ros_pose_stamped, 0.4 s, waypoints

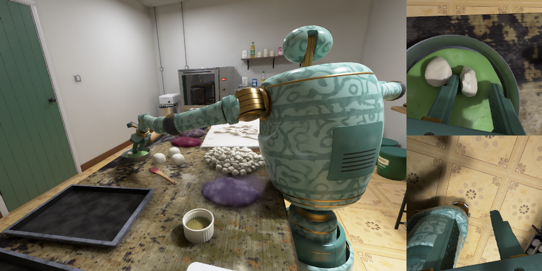R 402 -370 135, 0 0 -100, -1 -100 0, 40. L 582 707 33, 31 36 -88, 72 -69 -3, 38. Base. Camera -538 555 445, 93 -21 -31, -23 -97 -6
right_pose: {position: {x: 0.4025, y: -0.3701, z: 0.1354}, orientation: {x: 1.000, y: -0.006, z: 0.001, w: 0.000}}
right_gripper: {position: 0.0400}
left_pose: {position: {x: 0.5816, y: 0.7066, z: 0.0329}, orientation: {x: -0.893, y: -0.377, z: -0.222, w: 0.108}}
left_gripper: {position: 0.0380}
base: {forward: 0.0000, left: 0.0000, turn_left: 0.000}

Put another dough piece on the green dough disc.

right_pose: {position: {x: 0.4023, y: -0.3700, z: 0.1354}, orientation: {x: 1.000, y: -0.006, z: 0.001, w: 0.000}}
left_pose: {position: {x: 0.5526, y: 0.6688, z: 0.1006}, orientation: {x: -0.893, y: -0.379, z: -0.219, w: 0.107}}
